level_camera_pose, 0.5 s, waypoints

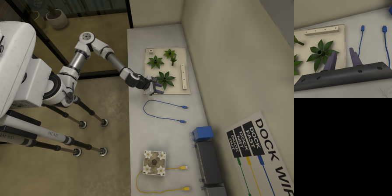R 47 819 452, 73 67 10, 13 0 -99, 41. Base. Camera 906, -5 90 43, 100 5 0
R512705363573567510513500401041 B500500500

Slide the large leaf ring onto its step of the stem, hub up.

R514709390569568524533500405041
